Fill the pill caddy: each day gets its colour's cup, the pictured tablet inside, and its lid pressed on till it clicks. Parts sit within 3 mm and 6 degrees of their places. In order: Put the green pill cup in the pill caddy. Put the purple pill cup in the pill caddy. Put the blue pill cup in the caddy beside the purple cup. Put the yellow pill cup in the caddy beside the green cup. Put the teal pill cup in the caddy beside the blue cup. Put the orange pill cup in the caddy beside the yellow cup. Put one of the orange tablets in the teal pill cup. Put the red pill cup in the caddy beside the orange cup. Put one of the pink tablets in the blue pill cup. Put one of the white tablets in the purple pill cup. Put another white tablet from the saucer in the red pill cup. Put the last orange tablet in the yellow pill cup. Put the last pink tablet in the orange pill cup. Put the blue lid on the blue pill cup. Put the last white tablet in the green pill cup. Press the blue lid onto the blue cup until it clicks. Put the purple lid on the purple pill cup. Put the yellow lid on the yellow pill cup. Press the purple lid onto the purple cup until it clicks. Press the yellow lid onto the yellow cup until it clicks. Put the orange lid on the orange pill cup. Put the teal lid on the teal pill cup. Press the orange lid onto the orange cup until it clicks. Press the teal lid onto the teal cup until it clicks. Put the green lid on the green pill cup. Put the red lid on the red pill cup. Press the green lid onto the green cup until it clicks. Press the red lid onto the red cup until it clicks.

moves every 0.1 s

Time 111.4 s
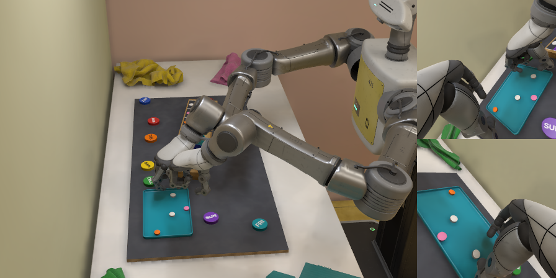C533 R478746560495600497413495451024t515522622i517577623m507547580r489543572e543699654 L491720523494600502593506464020t516475622i517423623m507453580r489457571e599694490

Rt501503500
Rt500502500i500497500m500500499r500500499
Rt500500501i500499500m500499500r500500499
Rt500501500i500501500m500500501r501500500
Ri500501500m500500501r500500501
R501498502
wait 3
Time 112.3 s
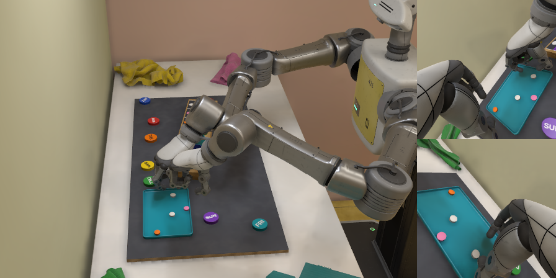C533 R478746560495600497413495451020t515525622i517576624m507547581r489543572e543699655 L491720523494600502593506464020t516475622i517423623m507453580r489457571e599694490

R503510502t500503500i500496500
R503519502t501505500i501495500
R502520502i501495500
R502513501t501505500i501495500
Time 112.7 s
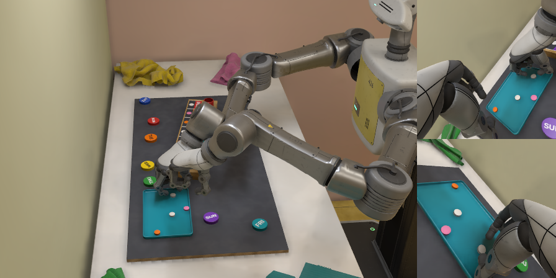C533 R478752560496600497413495451014t516529622i518572624m507547581r489543572e542703655 L491720523495600502593506464020t516475622i517423623m507453580r489457571e599694490

R502508501t501504500i500495500
R501503502t501504500i500495500
R501501502t500504500i500495500
Rt501504500i501495500
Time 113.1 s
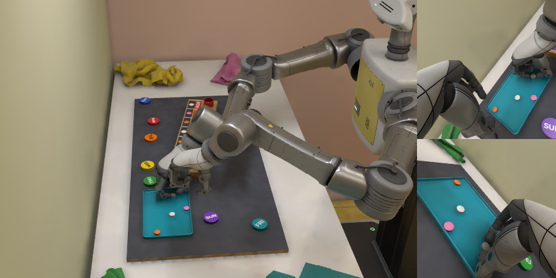C533 R478754560495600497413495451006t517534622i518566624m507547581r489543572e543704655 L491720523494600502593506464020t516475622i517423623m507453580r489457571e599694490

Rt501504500i501495500
Rt500504500i500495500
Rt500501500i500499499m500500499r500500499
Rt500502499i500497498m500500497r500500497
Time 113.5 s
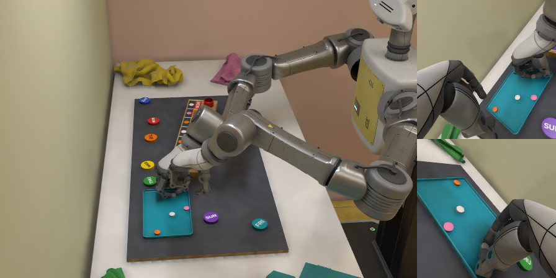C533 R478754560495600497413494451003t517536622i519563624m507547580r489543572e543704655 L491720523494600502593506464020t516475622i517423623m507453580r489457571e599694490

R501500502m500500496
R501497502t500503499i501496499r500500497
R501492502t500503500m500500497r500500497
R501485501m500500497r500500497 L500499501
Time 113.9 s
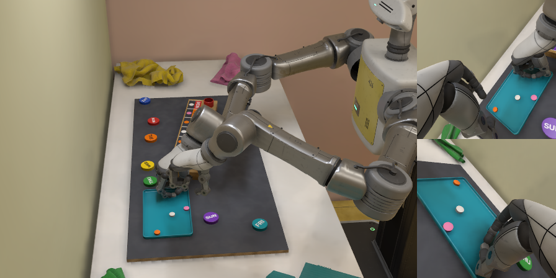C533 R478753560496600497413495451002t517536622i519563623m507547576r489543568e542704655 L491720523495600502593506464020t516475622i517423623m507453580r489457571e599694490

R501475501 L496504501500497500500
R502468503t500504499i500497499m500500497r500501498e500482498 L491511500500493500500
R504466513e495478512 L484520500500489500500
R506470526 L479526499499486500500
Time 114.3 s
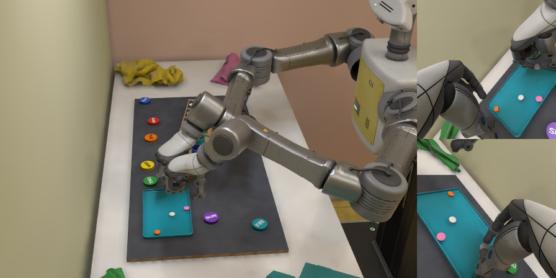C533 R479742561495600497413494451002t517536622i519563624m507547572r489544565e541696658 L487725522495600502596506472020t516475622i517423623m507453580r489457571e596696491

R509482542 L476529499499484500500
R511493554 L476528499499484501500
R512499559 L477529499500484501500
R513499560e493501562 L477528499500485501500
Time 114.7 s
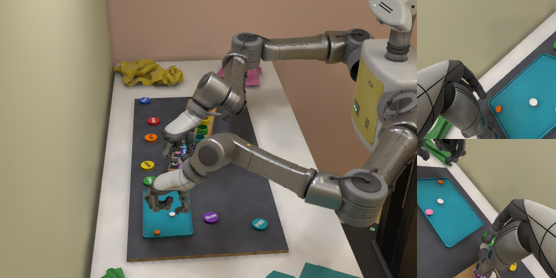C533 R482737581494600497413493451002t517537622i519563624m507547572r489544565e535695681 L476738521495600501600505495020t516475622i517423623m507453580r489457571e589704495

R513500559t500504499m500501499r500501499 L481523499499487501500e480515514
R513500560 L487517499499490500500e487509511
R513499560501501499500 L494507500
R514500560
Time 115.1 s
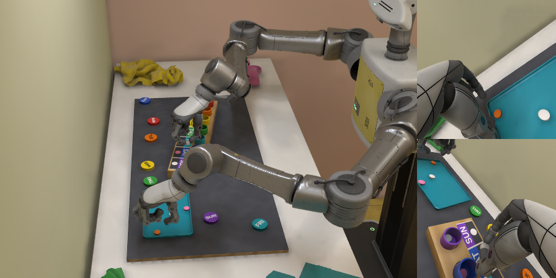C533 R488737605494600497413493451002t517537622i519563624m507548571r489545564e536694707 L470746521495600500600505509020t516475622i517423623m507453580r489457571e584708499

R513500559
R512500559
R512500560
R513500560
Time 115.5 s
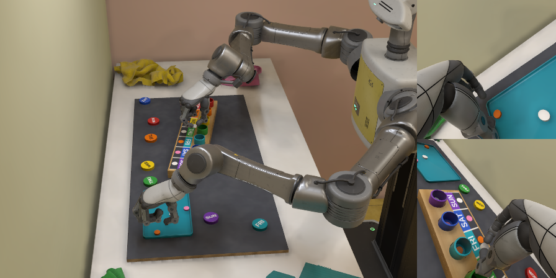C533 R493737630494600497413494452002t517537622i519563624m507548571r489545564e542695730 L470746521495600500599505509020t516475622i517423623m507453580r489457571e584708499

R513500560
R513500559e530494551
R513500560e534493550
R513500560500501499500e537491546
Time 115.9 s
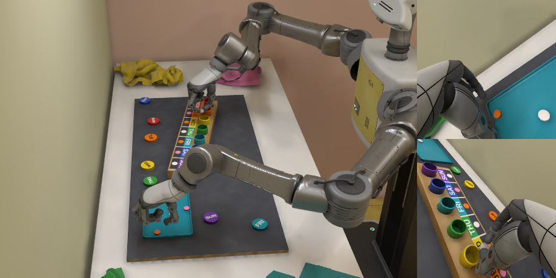C533 R498737654494600497413494452002t517537622i519563624m507548571r489545564e555693752 L470745521495600500599505509020t516475622i517423623m507453580r489457571e584708499

R512500560
R512500557
R510499547
R508499534
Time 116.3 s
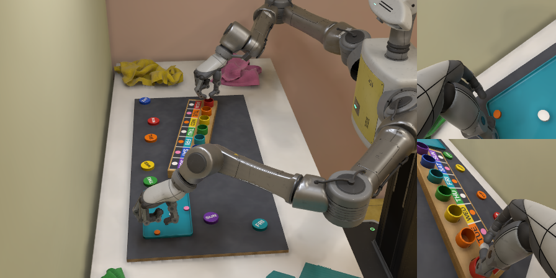C533 R503737677495600497412494452002t517537622i519563624m507548571r489545564e572689769 L470745521495600500599505509020t516475622i517423623m507453580r489457571e584708499

R504500518
hold
hold
R501499500
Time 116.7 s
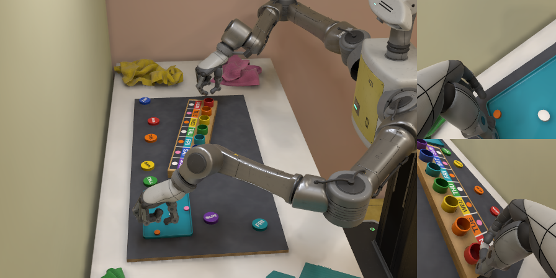C533 R504737681495600497412494452002t517537622i519563624m507548571r489545564e576688771 L470746521495600500599505509020t516475622i517423623m507453580r489457571e583708499

hold
hold
L501498500
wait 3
R500506500 L501500500
R500512500
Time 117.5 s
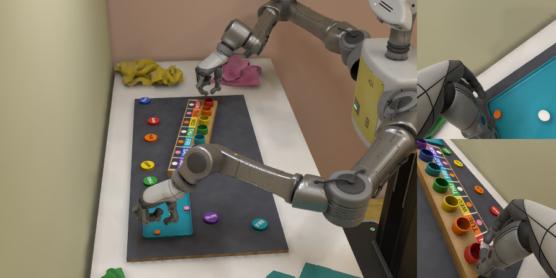C533 R504738681495600497412495452002t517537622i519563624m507548571r489545564e576689771 L470745521495600500599505509020t516475622i517423623m507453580r489457571e583708499

R500512500 L501501500
R501507500
R501502500
hold
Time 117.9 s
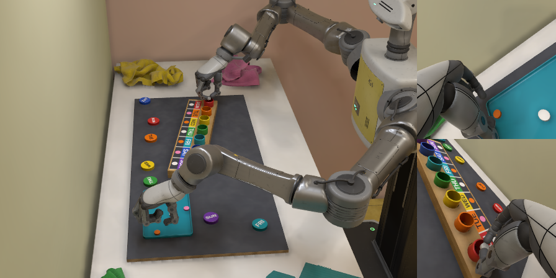C533 R503742681495600497412495452002t517537622i519563624m507548571r489545564e575691771 L470746521495600500599505509020t516475622i517423623m507453580r489457571e584708499

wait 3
R500500499
hold
R501499499
hold
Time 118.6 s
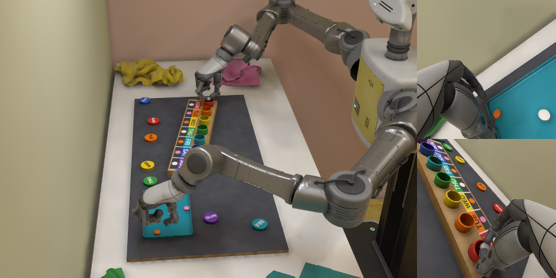C533 R503742681495600497412495452002t517537622i519563624m507548571r489545564e575691771 L470746521495600500599505509020t516475622i517423623m507453580r489457571e584708499

hold
R501500501t500503499 L501509500t500498500i500502500
Rt500501500i500499500 L501519501t501495500i501505500
Rt500499500i500501500 L501521501t501495500
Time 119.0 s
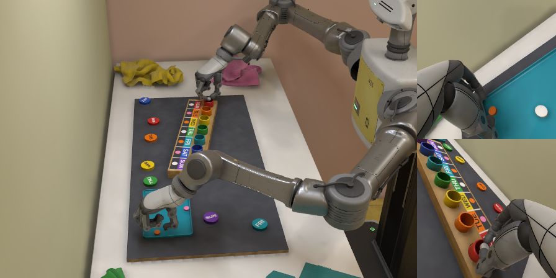C533 R503742681495600497412495452003t517536622i519563624m507548571r489545564e575691771 L470751521495600500599505509016t516472622i518426623m507453580r489457571e584710499

R501500500 L501513500t501495500i501505500
Rt500499500i500501500 L502507500t501495500i500505500
R501499500t500499500i500501500 L501503500t501495500i500505500
Rt500497500i500503500 Lt501495500i500505500
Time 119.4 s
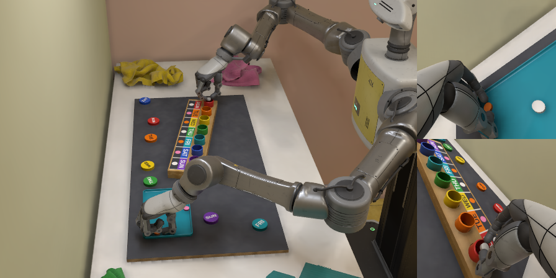C533 R503742681495600497412495452005t517535622i519565624m507548571r489545564e575691771 L470754521495600500599505509007t517466622i518432624m507453580r489457571e584712499

Rt499494500i499507500m500499503r500499502 L500501500t501495500i501505500
R501495500t499491500i499510500m500499506r500499505 Lt501496500i501505500
R501491501t499492500i499508500m500500506r500499505 L501501501t501496500i501505500
R503492506m500500505r500499505 Lt500498499i500502499m500500499r500500499
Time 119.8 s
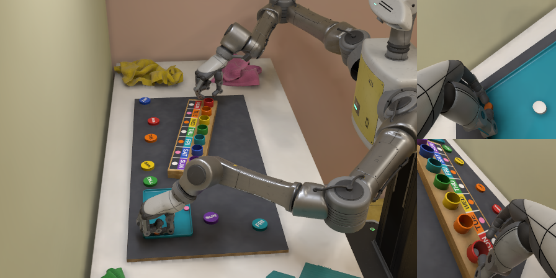C533 R503740681495600497412495452019t516526622i518575624m507547577r489544569e575690771 L470754521495600500599505509002t518462622i519435624m507453580r489457571e584712500

R505493512m500500503 Lt500497499i500503498m500500497r500500497
R507487520500499500500m500500502 L502500501m500500496
R509478526 L502497501t500496499i500504499r500500497
R510473529500499500500 L501492500m500500497r500500497
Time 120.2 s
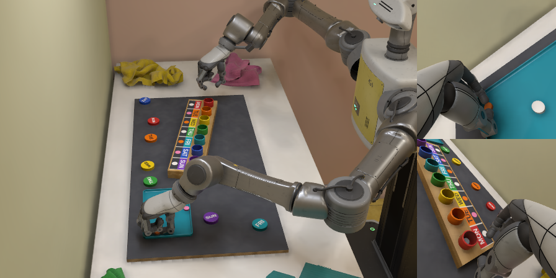C533 R506734690495600497413494452020t515525622i517576624m507547580r489543571e583686775 L470754521495600500599505509002t518462622i519435623m507453576r489457568e584712499

R510472529500499500500 L501486502m500500497r500500497
R510473529500499500500 L503484510
R510473528500498500500 L506486522500502500500m500500497r500499498
R508478523 L509491535500504500500
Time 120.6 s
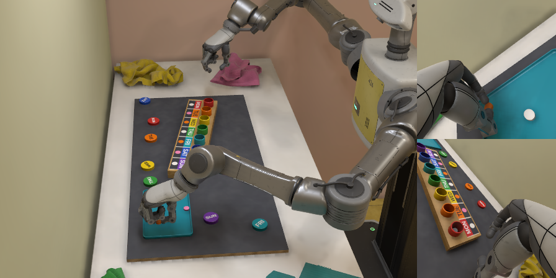C533 R510723702495600497414494450020t515525622i517576624m507547580r489543571e596677780 L471748527495600500600505507002t518462622i519436624m507453573r489456565e584710500

R506484516 L511496546500505500500
R503492508 L512499551500505500500e493503506
L512500551500505500500e490502508
R501499500 L512498551500506500500
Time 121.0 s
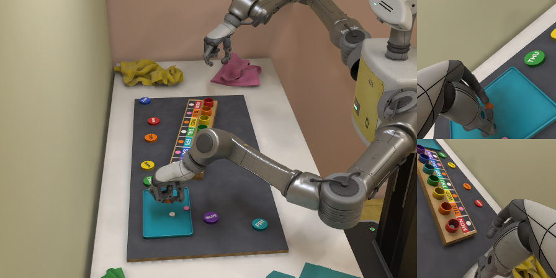C533 R511720705495600497414494450020t515525622i517576624m507547580r489543571e600675781 L476748548494600500600506500002t518462622i519436624m507453572r489456564e581711501

L513496551500506500500
L513491551501505500500
L512486551501505499500
L512484551500506499500
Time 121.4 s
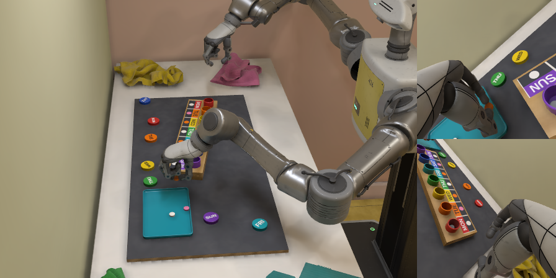C533 R511720705495600497414494450020t515525622i517576624m507547580r489543571e600675781 L481744569494600500599506492002t518462622i519436624m507453572r489456564e575712507

L513484551500506500500e480495519
L513486551500505500500e480494520
L512488551500505500500
L512493551501506500500
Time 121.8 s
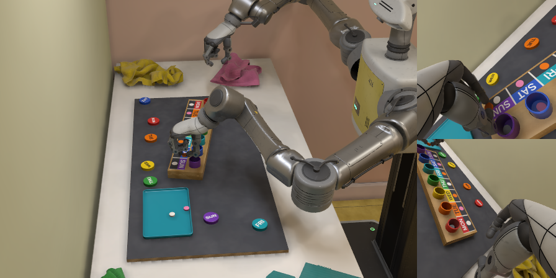C533 R511720705495600497414494450020t515525622i517576624m507547580r489543571e600675781 L486739591494600500599506484002t518462622i519436624m507453572r489456564e567710515

L512497550501506500500
L513499549500506499500
L512499550500505499500
L513499551501505500500
